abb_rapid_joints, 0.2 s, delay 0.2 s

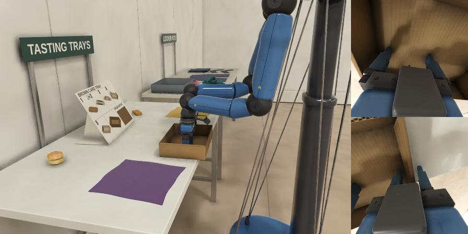R joints -27 10 83 -15 -99 22, 452 -86 39, 2 -27 -96, 7 -96 27, 42. L joints -16 1 91 0 -92 20, 430 114 15, 1 0 -100, 7 -100 0, 94. Torso joints 780. Base. Camera 114 1313 531, 28 -92 -28, -96 -29 -2
T_ROB_R: MoveAbsJ [-27.2,9.7,83.3,-14.5,-99.4,21.7], vmax, fine, tool0;
T_ROB_R: g_MoveTo 42.1;
T_ROB_L: MoveAbsJ [-16.1,1.5,90.5,-0.1,-91.8,20.0], vmax, fine, tool0;
T_ROB_L: g_MoveTo 93.9;
Set_torso [780.4];
Set_base [0.0,0.0,0.0];

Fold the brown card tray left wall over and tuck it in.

T_ROB_R: MoveAbsJ [-21.2,7.6,93.7,-3.9,-102.8,16.4], vmax, fine, tool0;
T_ROB_L: MoveAbsJ [-16.1,1.6,88.3,-0.1,-89.7,19.9], vmax, fine, tool0;
T_ROB_L: g_MoveTo 94.0;
Set_torso [779.6];
Set_base [-0.1,0.1,0.0];
